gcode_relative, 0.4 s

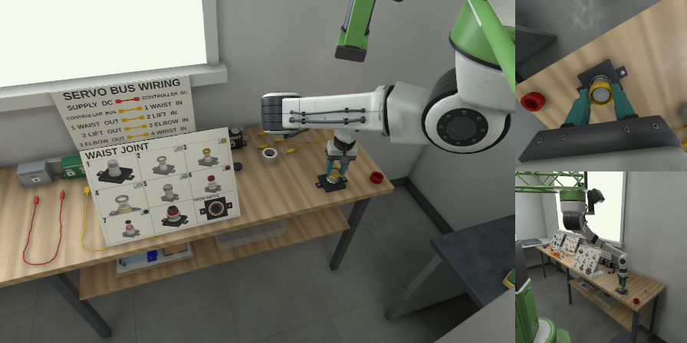R 686 133 68, -1 0 -100, -30 96 0, 41. Base. Camera -173 212 895, 67 16 -72, 27 -96 4

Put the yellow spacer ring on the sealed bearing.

G91 G1 X-0.9 Y0.2 Z-25.3 A0.0 B0.0 C0.0 S30.8
